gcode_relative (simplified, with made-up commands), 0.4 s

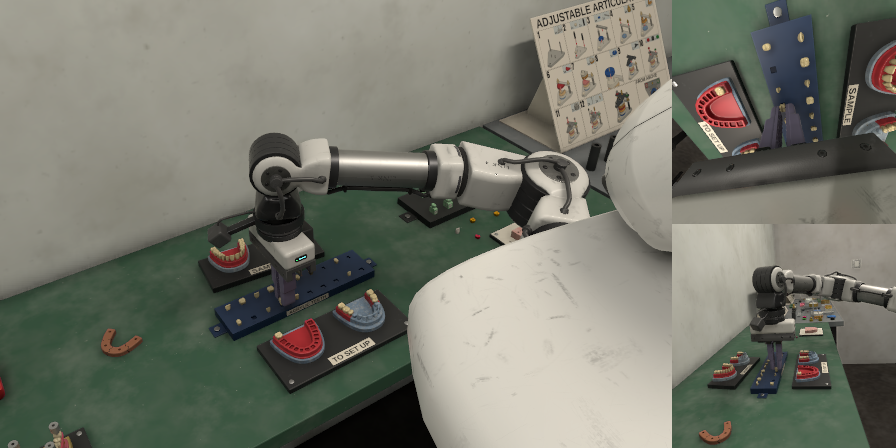R 674 163 35, 0 0 -100, 98 21 0, 7. Base. Camera -19 338 689, 75 -28 -60, -36 -93 -1

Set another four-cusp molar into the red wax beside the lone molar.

G91 G1 X-9.1 Y2.9 Z21.4 A0.0 B0.2 C-13.4 S0.4
